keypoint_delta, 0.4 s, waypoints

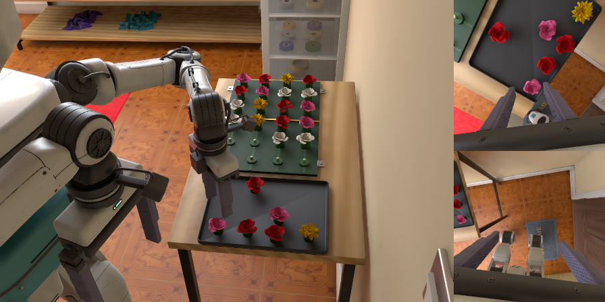R -192 588 421, 0 100 0, -44 0 -90, 128. L -77 798 740, 0 100 0, 52 0 -86, 60. Base. Camera 889, -5 66 75, 100 7 0

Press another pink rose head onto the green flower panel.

R500500500 L493514488499501499499501499 B500500500
